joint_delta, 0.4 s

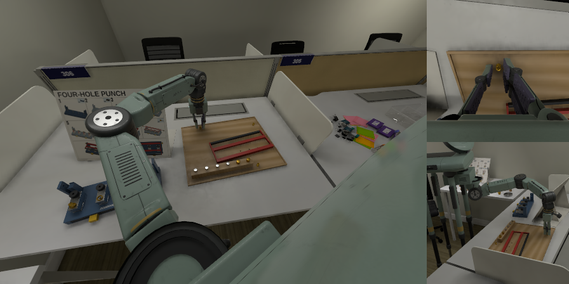R joints -10 100 94 78 -100 -88 132, 753 -289 38, 0 0 -100, -33 -94 0, 21. Torso joints 565. Base. Head -32 48. Camera 223 -42 542, 57 -36 -74, -53 -85 0

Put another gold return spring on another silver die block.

R500501515503497515503500 B500500500
